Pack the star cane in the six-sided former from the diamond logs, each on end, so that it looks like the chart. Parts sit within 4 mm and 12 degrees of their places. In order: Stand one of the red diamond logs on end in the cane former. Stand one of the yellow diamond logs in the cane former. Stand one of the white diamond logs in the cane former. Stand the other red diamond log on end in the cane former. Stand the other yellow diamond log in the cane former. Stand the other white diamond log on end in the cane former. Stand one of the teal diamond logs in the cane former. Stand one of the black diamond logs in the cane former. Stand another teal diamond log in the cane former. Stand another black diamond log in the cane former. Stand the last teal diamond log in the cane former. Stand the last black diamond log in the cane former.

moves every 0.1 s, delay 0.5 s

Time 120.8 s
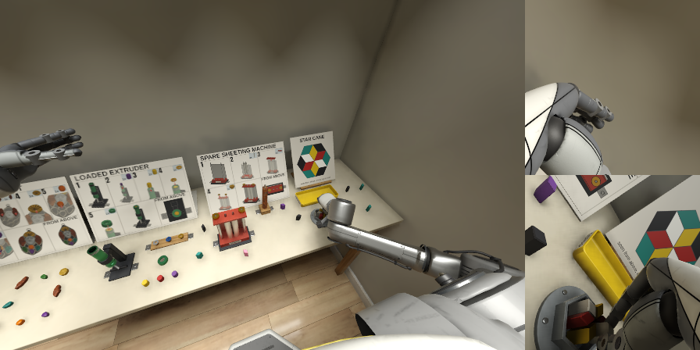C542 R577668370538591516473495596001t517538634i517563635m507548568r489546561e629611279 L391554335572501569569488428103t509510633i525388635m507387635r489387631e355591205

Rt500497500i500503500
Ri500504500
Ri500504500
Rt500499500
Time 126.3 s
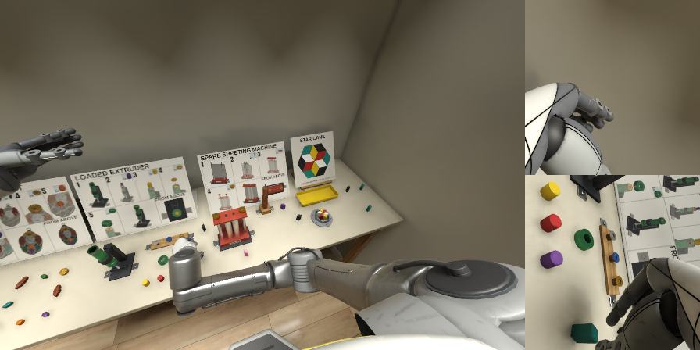C542 R439668323524588542413500549009t516533634i516569635m507547580r489544571e535636296 L392554335572501569569488428103t509510633i525388635m507387635r489387631e355591205

R501506499
hold
hold
hold
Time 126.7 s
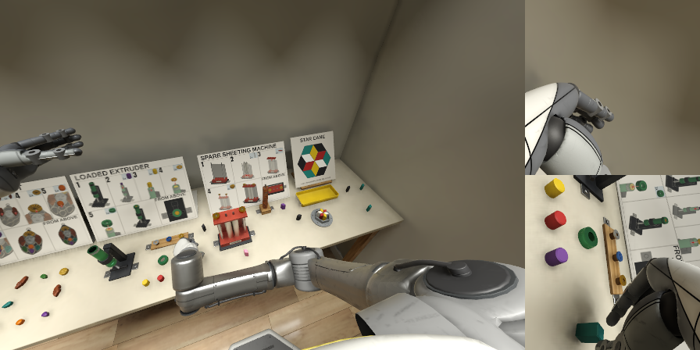C542 R439670323523588542412500548009t516533634i516569635m507547580r489544571e536636296 L392554335572501569569488428103t509510633i525388635m507387635r489387631e355591205

Rt500504500i500497500
Rt501505500i501496500
Rt501505500i501496500
Rt501505500i501496500
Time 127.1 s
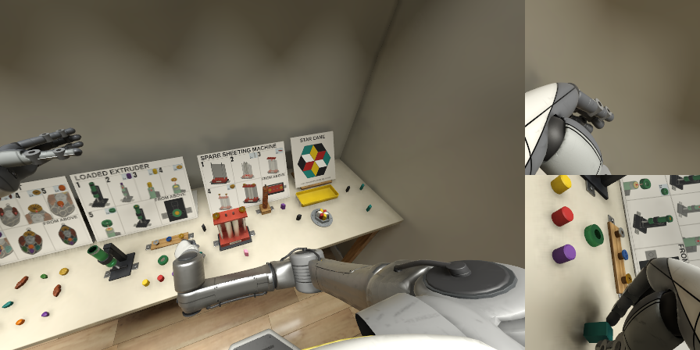C542 R439673323523588542412500548009t516533634i516569635m507547580r489544571e537637296 L392554335572501569569488428103t509510633i525388635m507387635r489387631e355591205

Rt501505500i500496500
Rt500503499i500497499r500500499
Rt501507497i501493497m500500498r500500497
Rt501511496i502489496m500500496
R501496499t501511496r500500497
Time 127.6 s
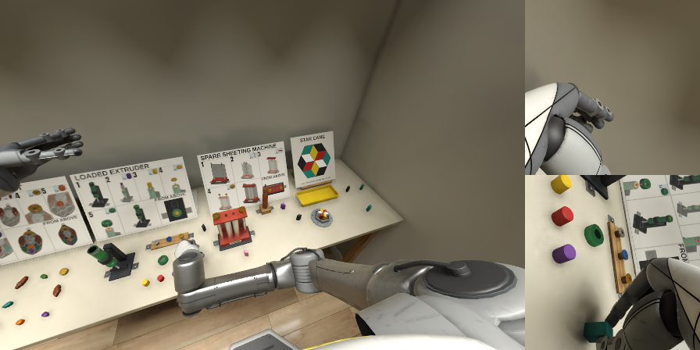C542 R439673323523588542412500548003t516537634i517565635m507547580r489544571e537637296 L392554335572501569569488428103t509510633i525388635m507387635r489387631e355591205

R501490499t500511497m500500497r500500497
R504482496500501500500t501510497m500500497r500500497
R509475488500502500500t501510497m500500497r500500497
R520473484500504500500t501510497m500500497r500501497
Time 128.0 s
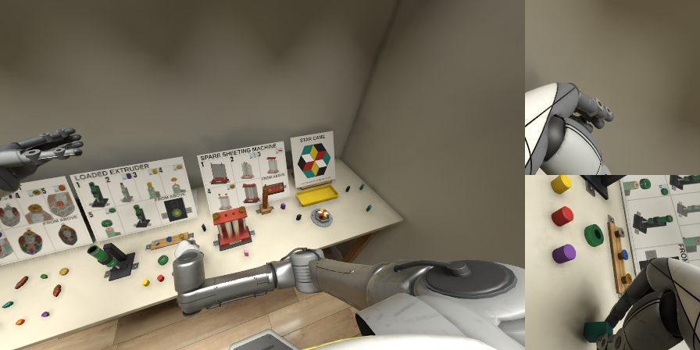C542 R439673323523588542412500548001t517538634i517564635m507547579r489544569e537637296 L392554335572501569569488428103t509510633i525388635m507387635r489387631e355591205

R533473483500506500500t501510497m500500497r500501497e514505496
R543476487501507500500t501510497m500500497r500501497
R549481493501507499500t501510497m500500497
R551485499500508499500t501510497m500500497r500501498
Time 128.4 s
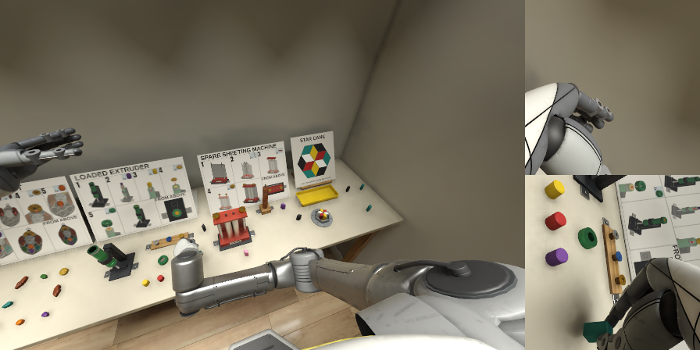C542 R440668322523588542413500549000t517539634i518564635m507548574r489544566e536636296 L392554335572501569569488428103t509510633i525388635m507387635r489387631e355591205

R551488503500508499500t501510497m500501498
R552490505500508498500t501510497r500501499e533502498
R553491507500508498500t501510497e535500500
R553492509500509499500t501510497e537498498
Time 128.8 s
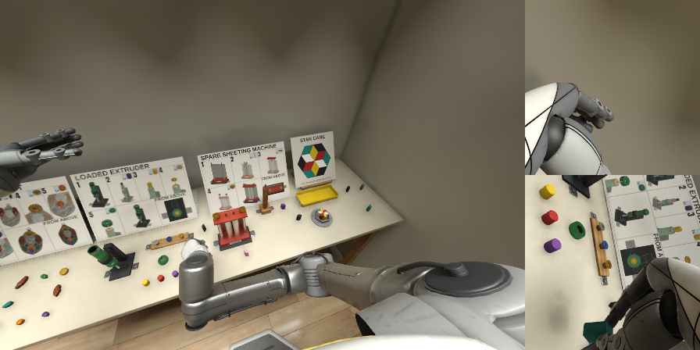C542 R454657316525588540417498556000t517539634i518564635m507548570r489545562e543639294 L392554335572501569569488428103t509510633i525388635m507387635r489387631e355591205

R552494510500508499500t501510497e539497497
R552495511500508499500t501510497e541495496
R552495513501508499500t501510497e542493496
R552496514501508499500t501510497e543490495
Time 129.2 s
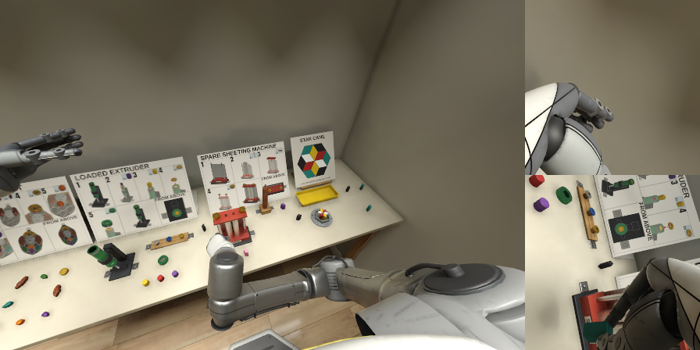C542 R476652317530588537423499564001t517539634i518564635m507549568r489546560e558641291 L392554335572501569569488428103t509510633i525388635m507387635r489387631e355591205

R551497515500508499500t501510497e543488494
R551498516500508499500t501510497e544485493
R551499517501507499500e545483492
R550499518501507499500e544481491
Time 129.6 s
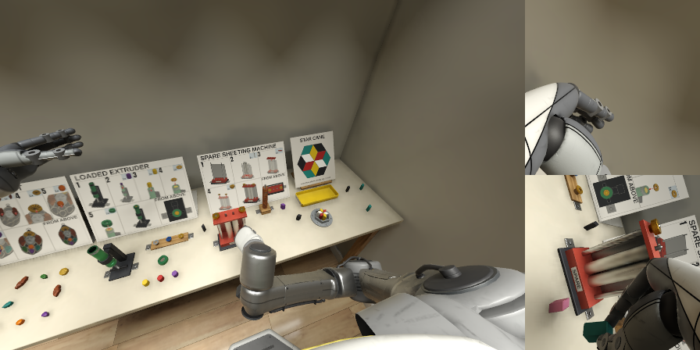C542 R498650322534588533431500573001t517539634i518564635m507549568r489546560e575640290 L392554335572501569569488428103t509510633i525388635m507387635r489387631e355591205

R550499519500508500500e542478490
R549501520500508500500e541475490
R548502521501507500500
R547502523501507500500
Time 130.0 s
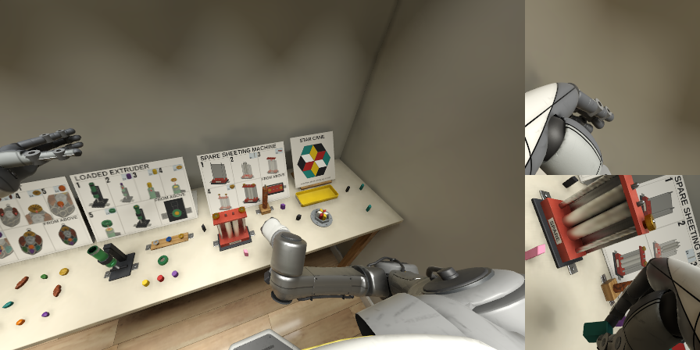C542 R519649328538588529440500580001t517539634i518564635m507549568r489546560e594635287 L391554335572501569569488428103t509510633i525388635m507387635r489387631e355591205

R547503524501508500500
R545505526501508499500e526475494
R543506529500508499500
R538508533500507500500
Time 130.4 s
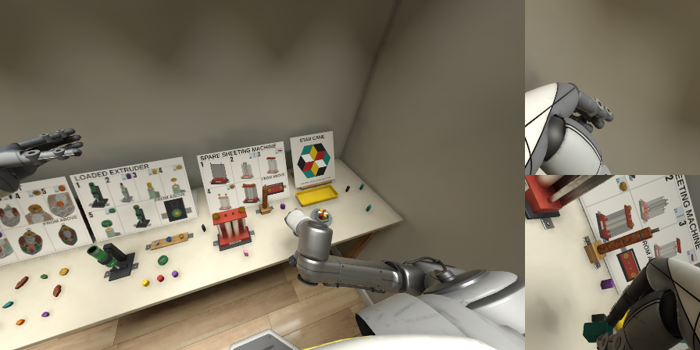C542 R540650337541588524449500586001t517539634i518564635m507549568r489546560e613625282 L391554335572501569569488428103t509510633i525388635m507387635r489387631e355591205

R532511535501507500500
R522512533501506500500
R509513526501504500500
R501510517501502500500
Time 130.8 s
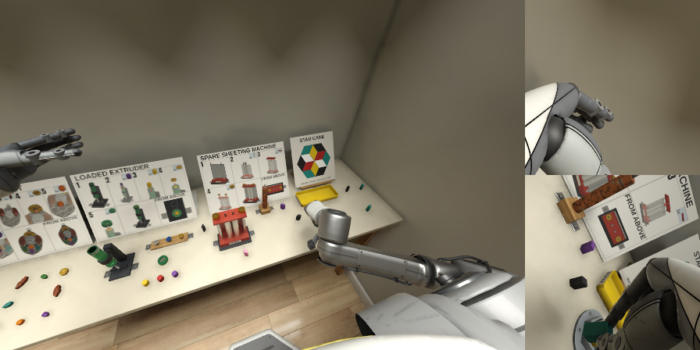C542 R560652348544588520459500591001t517539634i518564635m507549568r489546560e627614278 L391554335572501569569488428103t509510633i525388635m507387635r489387631e355591205

R499504506501501500500
hold
hold
hold
